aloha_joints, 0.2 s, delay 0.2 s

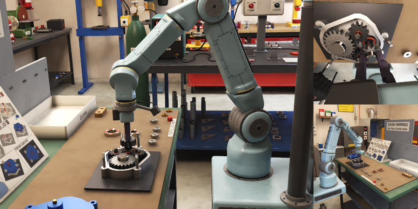R joints -20 16 -4 118 -13 53 -13, 450 117 111, 1 0 -100, 24 -97 0, 23. Torso joints 468. Base. Camera 203 1221 563, 13 -95 -30, -99 -13 -3
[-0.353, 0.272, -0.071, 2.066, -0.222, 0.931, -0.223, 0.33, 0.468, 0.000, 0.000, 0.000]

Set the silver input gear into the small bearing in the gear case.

[-0.354, 0.280, -0.072, 2.074, -0.219, 0.912, -0.213, 0.00, 0.468, 0.000, 0.000, 0.000]
